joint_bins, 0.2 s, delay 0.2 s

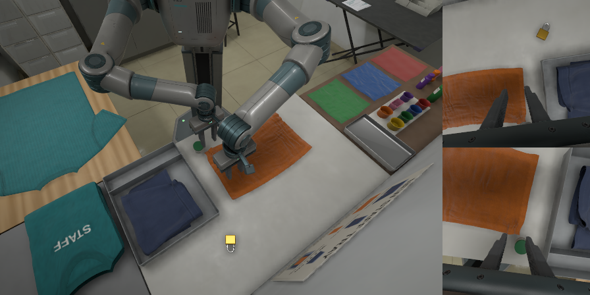R joints 85 7 -99 95 -96 81 -127, 545 73 929, 0 0 -100, 58 -82 0, 44. L joints 100 22 -113 71 -76 79 -100, 724 179 1005, -4 6 -100, 57 -82 -7, 40. Torso joints 772. Base. Camera 1057 134 1715, -52 -1 -85, -3 100 1

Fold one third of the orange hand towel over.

133 129 132 130 134 132 128 87 129 128 127 128 129 128 128 79 112 128 128 128
